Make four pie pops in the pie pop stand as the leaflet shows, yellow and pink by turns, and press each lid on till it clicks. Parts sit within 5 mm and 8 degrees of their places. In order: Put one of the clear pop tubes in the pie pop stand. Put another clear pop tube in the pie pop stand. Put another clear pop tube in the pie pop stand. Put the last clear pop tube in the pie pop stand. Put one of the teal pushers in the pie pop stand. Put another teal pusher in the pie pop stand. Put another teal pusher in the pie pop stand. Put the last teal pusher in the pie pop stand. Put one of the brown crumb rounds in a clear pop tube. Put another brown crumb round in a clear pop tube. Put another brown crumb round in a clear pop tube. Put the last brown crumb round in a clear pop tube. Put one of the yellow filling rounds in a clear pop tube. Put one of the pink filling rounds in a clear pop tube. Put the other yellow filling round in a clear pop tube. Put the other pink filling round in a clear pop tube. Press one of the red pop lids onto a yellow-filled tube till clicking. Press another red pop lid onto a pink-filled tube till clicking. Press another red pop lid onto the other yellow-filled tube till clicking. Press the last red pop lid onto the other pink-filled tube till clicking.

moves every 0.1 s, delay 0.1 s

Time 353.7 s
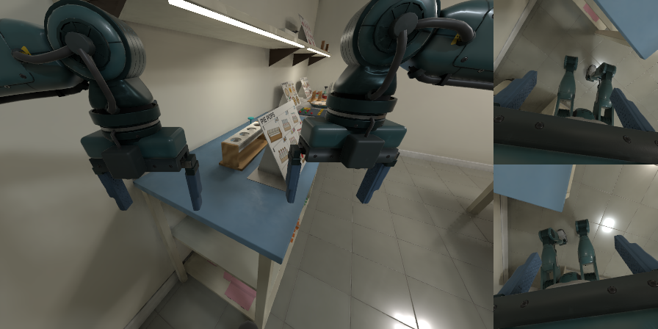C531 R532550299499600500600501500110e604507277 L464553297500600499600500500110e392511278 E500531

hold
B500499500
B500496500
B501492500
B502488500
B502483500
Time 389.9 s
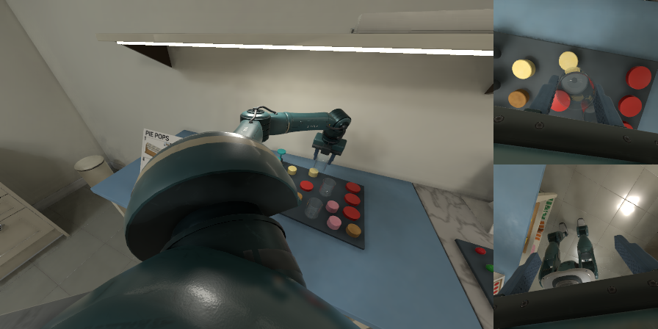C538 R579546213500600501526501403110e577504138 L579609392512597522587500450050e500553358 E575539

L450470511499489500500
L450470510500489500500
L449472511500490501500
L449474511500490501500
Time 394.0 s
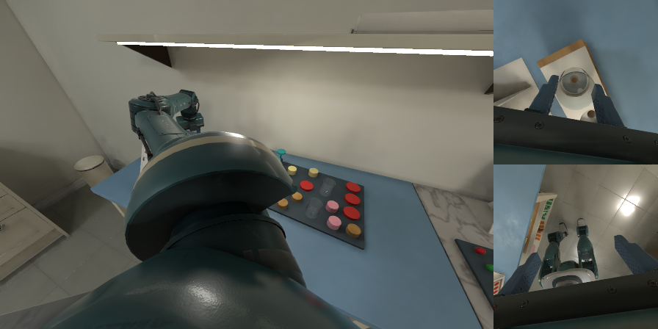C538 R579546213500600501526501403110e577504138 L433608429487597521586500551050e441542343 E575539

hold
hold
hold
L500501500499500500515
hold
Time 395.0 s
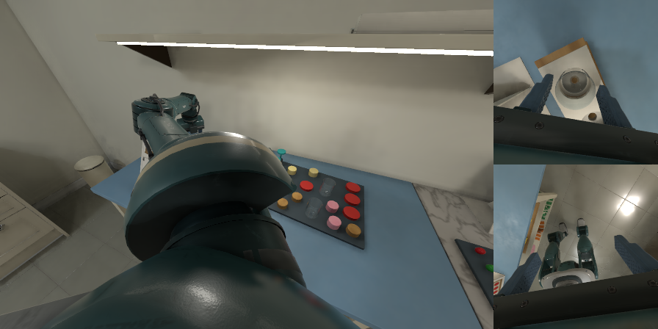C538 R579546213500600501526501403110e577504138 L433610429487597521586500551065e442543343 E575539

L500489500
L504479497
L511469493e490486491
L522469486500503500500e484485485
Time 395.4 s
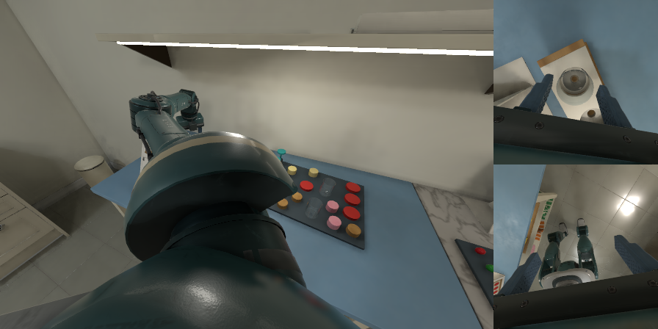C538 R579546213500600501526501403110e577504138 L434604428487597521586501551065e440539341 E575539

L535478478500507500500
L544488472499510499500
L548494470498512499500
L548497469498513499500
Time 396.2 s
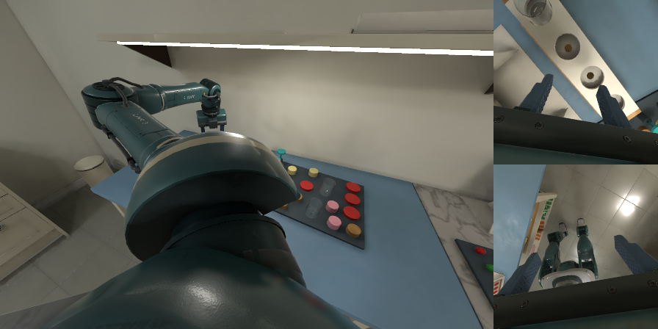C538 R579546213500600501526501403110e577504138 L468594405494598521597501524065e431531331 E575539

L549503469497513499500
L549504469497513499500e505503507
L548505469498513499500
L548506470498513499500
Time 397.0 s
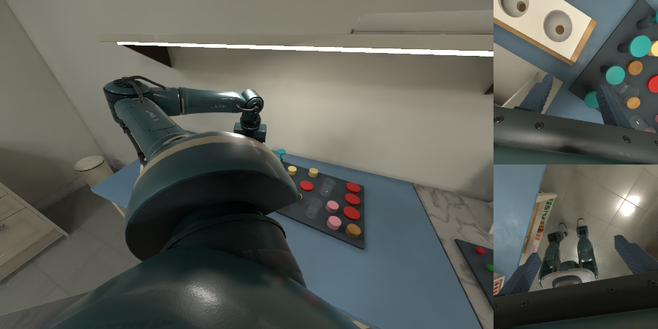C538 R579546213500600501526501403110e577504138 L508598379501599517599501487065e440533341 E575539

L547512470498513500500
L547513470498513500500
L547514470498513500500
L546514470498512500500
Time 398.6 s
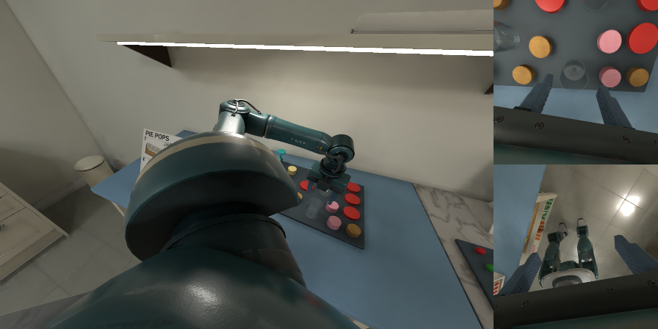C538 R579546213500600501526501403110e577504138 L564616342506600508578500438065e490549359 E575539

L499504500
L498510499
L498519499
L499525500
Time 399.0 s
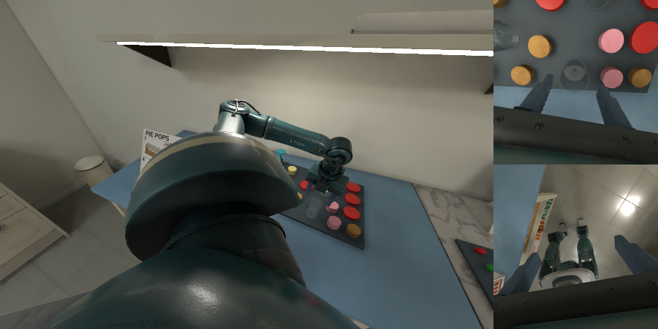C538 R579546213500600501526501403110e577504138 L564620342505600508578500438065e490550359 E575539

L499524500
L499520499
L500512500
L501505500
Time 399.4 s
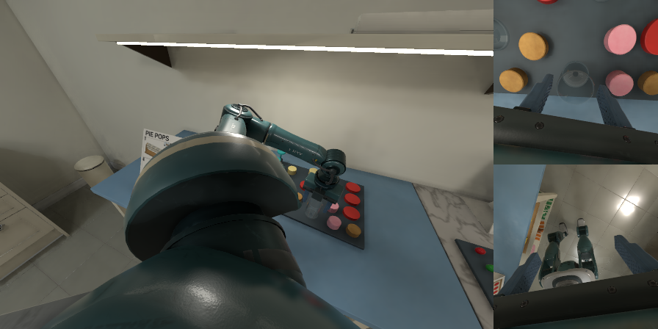C538 R579546213500600501526501403110e577504138 L564628342505600507579500438065e491552359 E575539

L500501500
hold
hold
L500500500500500500478
hold
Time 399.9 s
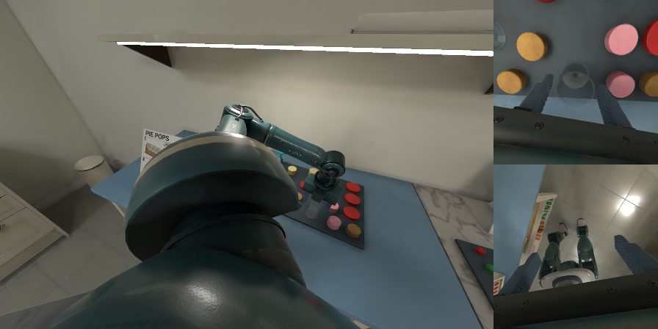C538 R579546213500600501526501403110e577504138 L564628342506600508579500438065e491552359 E575539

hold
hold
hold
hold
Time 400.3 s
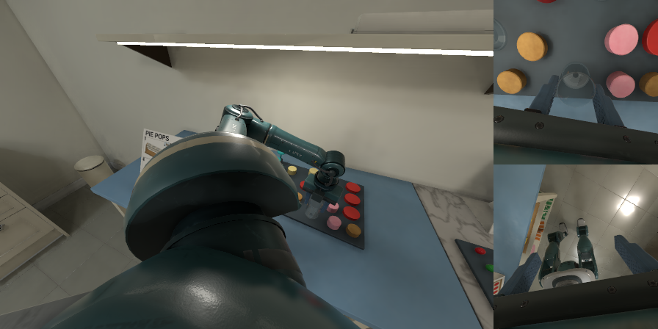C538 R579546213500600501526501403110e577504138 L564628342506600508579500438050e491552359 E575539

hold
L500500500500500500504
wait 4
L500493500
L498485501
L492472507
L484463513
L475459518500497500500
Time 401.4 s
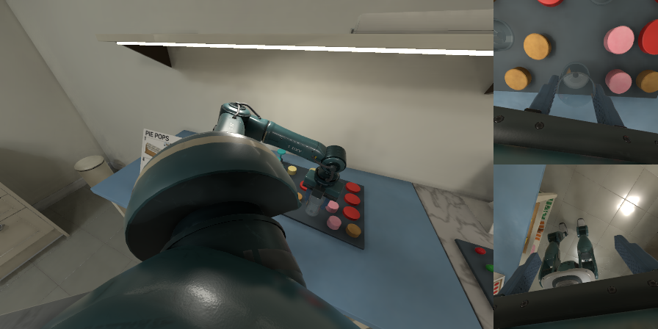C538 R579546213500600501526501403110e577504138 L561620344506600508579500438050e485548359 E575539

L470459521500493500500
L467460523500491501500
L466461524500490501500
L465463525500490500500e463492491
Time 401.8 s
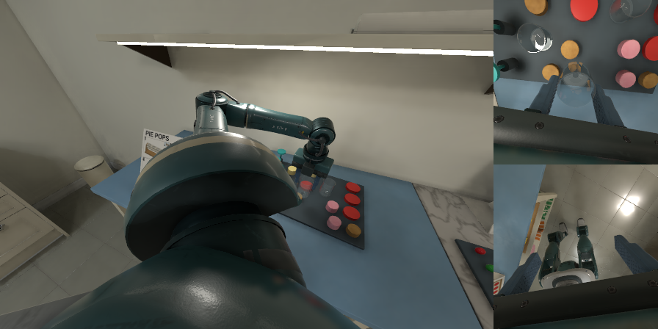C538 R579546213500600501526501403110e577504138 L549603352505600508584500446050e469541357 E575539

L464465526500489500500e464493487
L462469527500489501500e467494487
L459473528500488501500e469494485
L458478530500488500500
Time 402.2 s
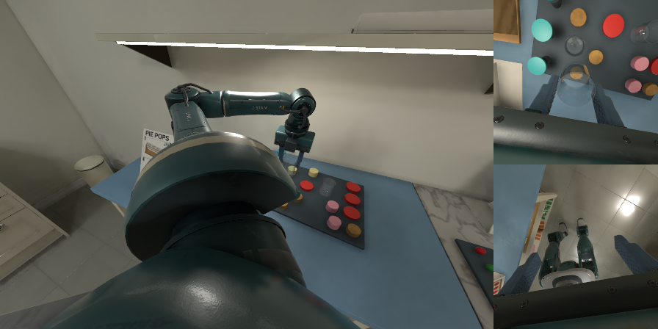C538 R579546213500600501526501403110e577504138 L534590363504600509591500459050e455539351 E575539

L456482531500487501500
L455486532500487501500
L454491532501487501500
L454495532501487500500e479500484
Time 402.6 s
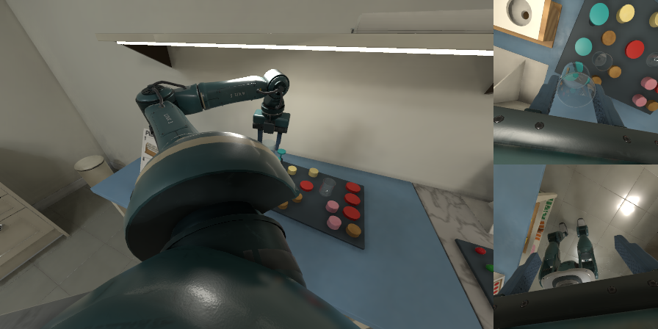C538 R579546213500600501526501403110e577504138 L515582376502600508597500477050e443536344 E575539

L454498532501487500500
L453502533500487500500
L454506532500487501500
L454509532500487501500
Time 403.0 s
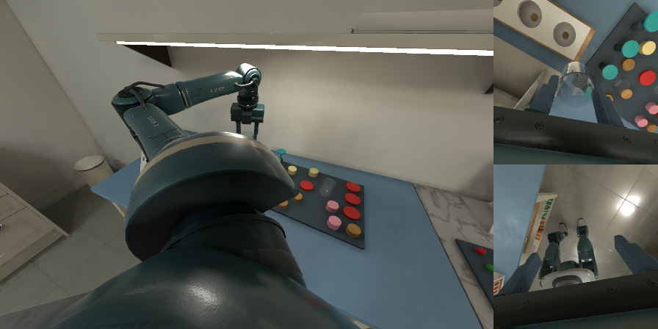C538 R579546213500600501526501403110e577504138 L494583392500600509600500498050e437536338 E575539

L455511531501487501500e494501494
L455513531501487500500e497504498
L456515531501487500500e499506500
L456517531500488500500
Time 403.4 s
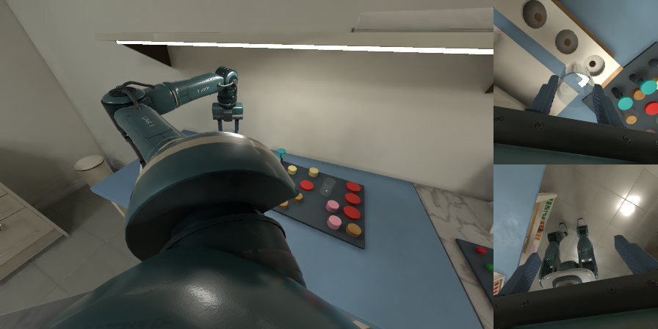C538 R579546213500600501526501403110e577504138 L478587403499600509599500514050e435537337 E575539

L457519530500488501500
L459518529501488501500
L464517526501489501500
L473513519501492500500
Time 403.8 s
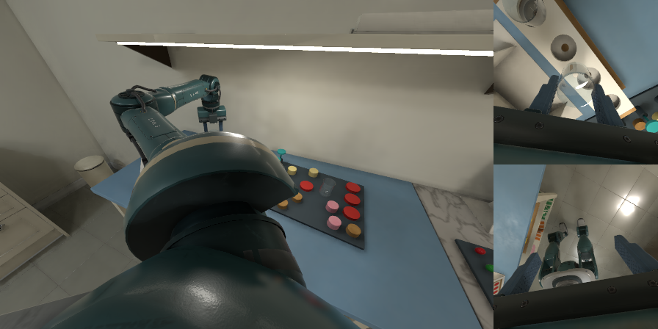C538 R579546213500600501526501403110e577504138 L460595416497600508595500532050e439538340 E575539

L484508512500495500500
L493503506
hold
L500500500
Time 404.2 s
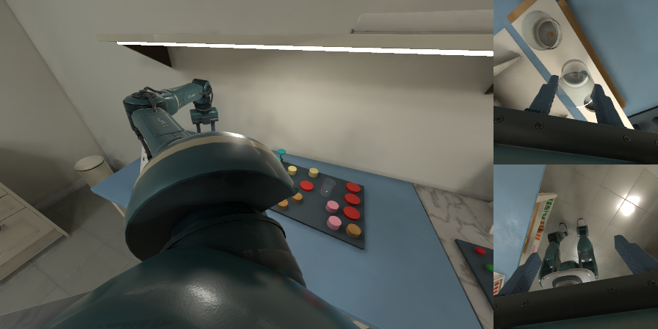C538 R579546213500600501526501403110e577504138 L454598421496600508593500538050e441539342 E575539

hold
hold
L499504499501500500500
L498508498502500499500
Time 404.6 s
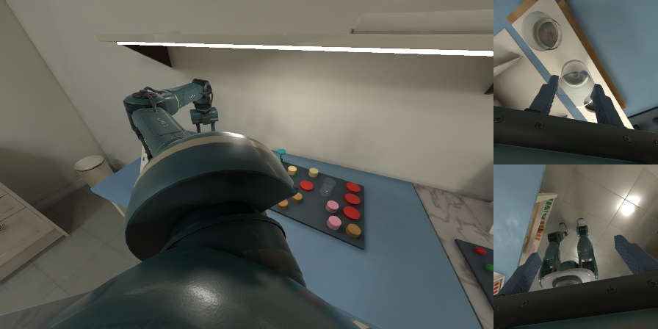C538 R579546213500600501526501403110e577504138 L454599420496600509593500538050e440539342 E575539

L498513498
L499517499e498509499
L500519500
L500518500
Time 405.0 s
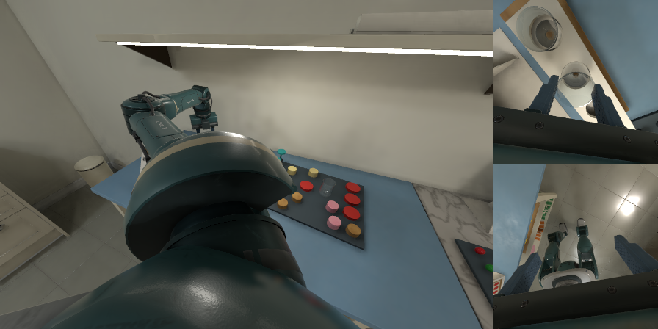C538 R579546213500600501526501403110e577504138 L453605420497599510593499538050e439542341 E575539

L500512500
L500506500
hold
hold
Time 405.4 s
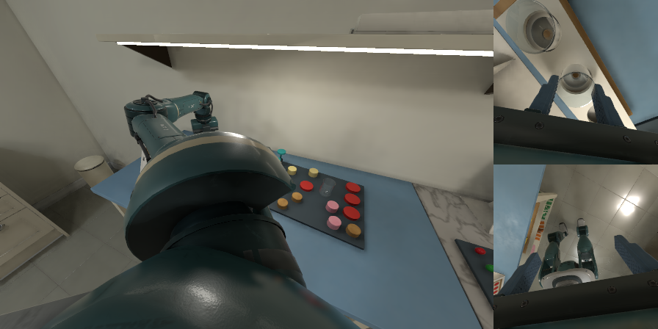C538 R579546213500600501526501403110e577504138 L453609420497599510593499538050e440543341 E575539

hold
L500501500500500500515
hold
hold
hold
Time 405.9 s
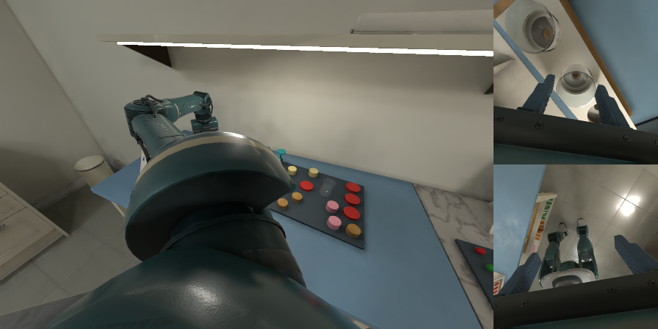C538 R579546213500600501526501403110e577504138 L453609420497599510593499538065e440543341 E575539

L500496500
L500489500
L505481498
L514474495
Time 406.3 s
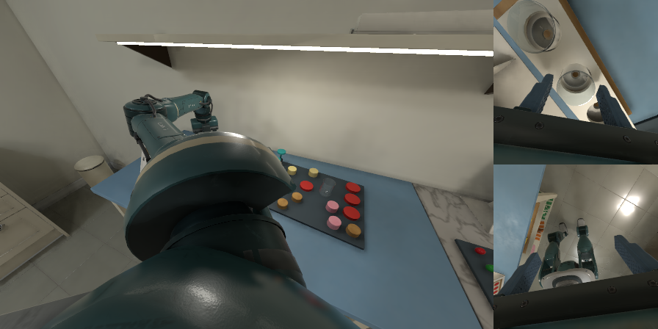C538 R579546213500600501526501403110e577504138 L454605420497599510593499538065e439542341 E575539

L527477491500503500500
L541489486500506500500e498497498
L550500482500509500500e500500500
L552505482500511500500e503503503
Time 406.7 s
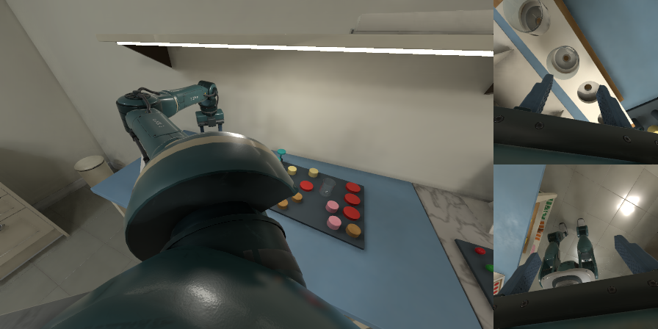C538 R579546213500600501526501403110e577504138 L466599415498599510595499532065e438539340 E575539

L552507481500512500500
L552507481500512499500
L551508481499512500500
L552508482499511500500
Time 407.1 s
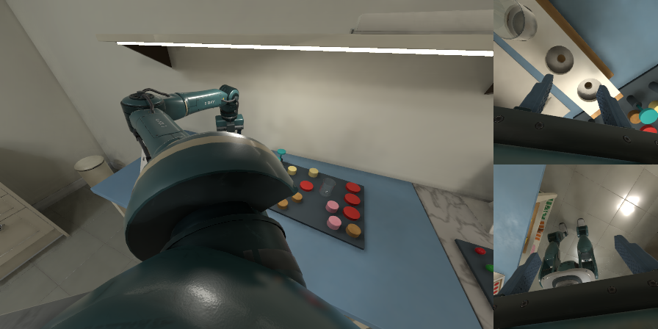C538 R579546213500600501526501403110e577504138 L487601407499599511599499516065e442539343 E575539

L552508482500511500500e517505513
L551508482500511499500
L552507481500512499500
L552508481499512500500
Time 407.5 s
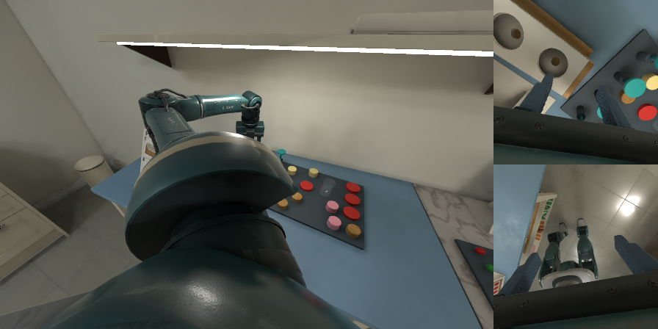C538 R579546213500600501526501403110e577504138 L509605399501599511600499500065e450541349 E575539

L552508481499512500500
L551508481500511500500
L551508481500511500500
L552507481500512500500
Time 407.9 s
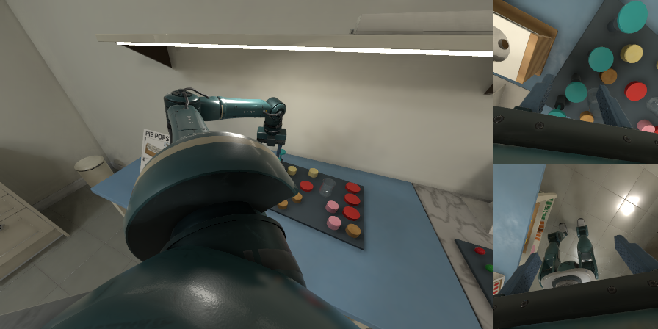C538 R579546213500600501526501403110e577504138 L530608391502599510599500483065e463542355 E575539

L552507481500512500500
L552508481500511499500
L551508481500511499500
L551508481500511500500
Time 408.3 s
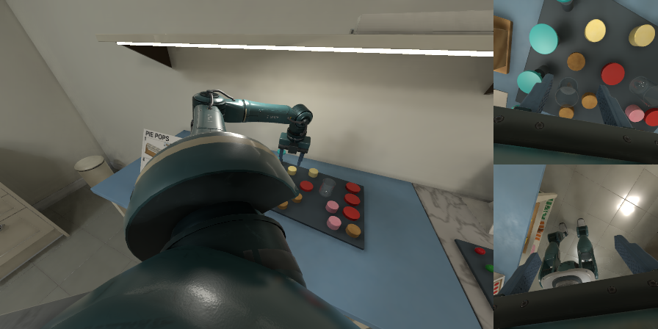C538 R579546213500600501526501403110e577504138 L552611383504599510594500467065e480544359 E575539

L551508481500512500500
L552508481500512500500
L550507482500511500500e545504497
L547507483500510500500
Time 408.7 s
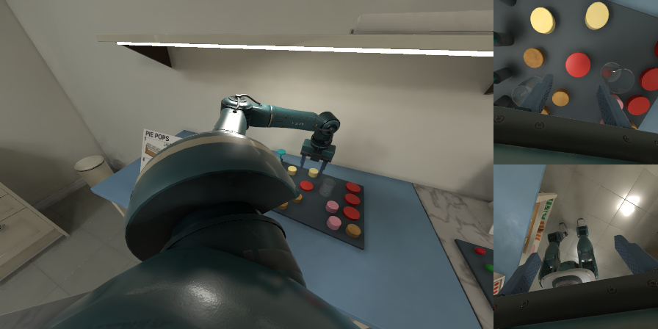C538 R579546213500600501526501403110e577504138 L575614374505599509587500450065e499547359 E575539

L538505486500508500500
L526504490500506500500
L514502495500504499500
hold
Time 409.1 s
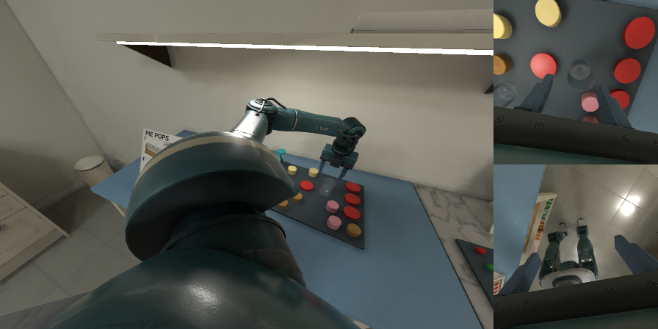C538 R579546213500600501526501403110e577504138 L587615370505599509582500443065e510548357 E575539

L501500499
hold
L500500500
L500502501
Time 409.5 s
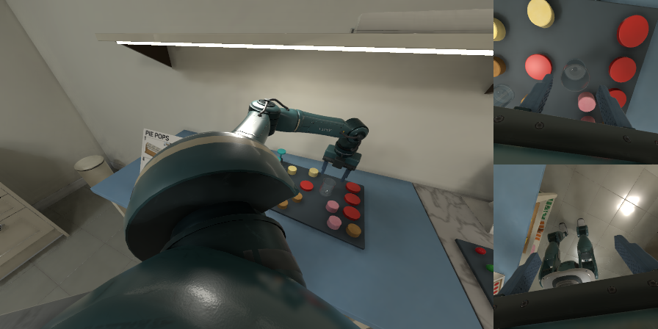C538 R579546213500600501526501403110e577504138 L588615369506599508581500442065e510548357 E575539

L500506500
L501514500
L500523500
L500526500
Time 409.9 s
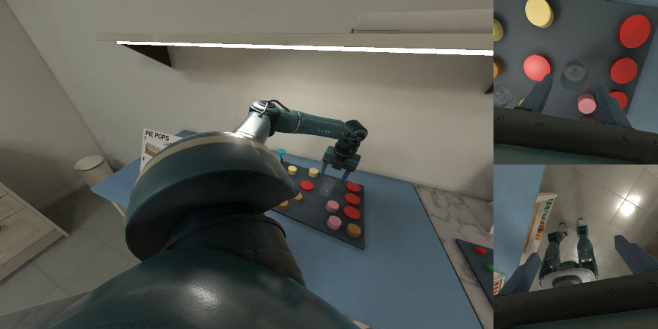C538 R579546213500600501526501403110e577504138 L588619369506599508581500442065e511550356 E575539

L500522499
L500515500
L499508500
L500503500
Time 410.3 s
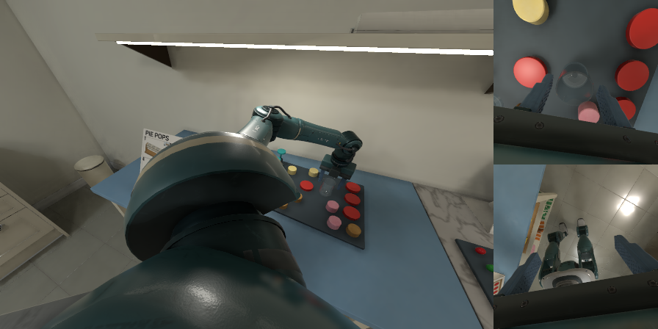C538 R579546213500600501526501403110e577504138 L588627369506599508582500442065e512553356 E575539

hold
L500500500500500500478
hold
hold
